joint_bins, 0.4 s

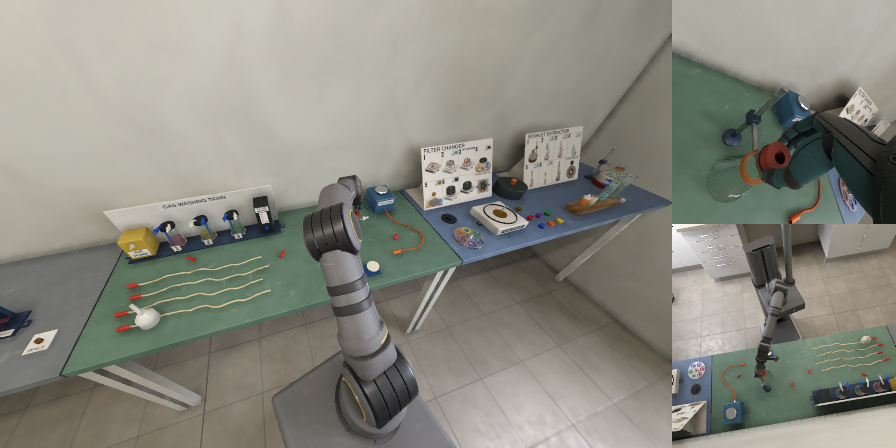R joints 0 40 -39 84 10 30 24, 543 -292 162, 0 0 -100, 56 -83 0, 33, tips 12 14 105, 17 60 105, 3 59 105. Torso joints 545. Base. Camera 11 115 723, 63 -38 -68, -52 -86 0

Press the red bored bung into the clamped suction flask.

127 127 128 130 128 127 128 112 127 115 130 129 136 129 128 134 129 128 128 128 128
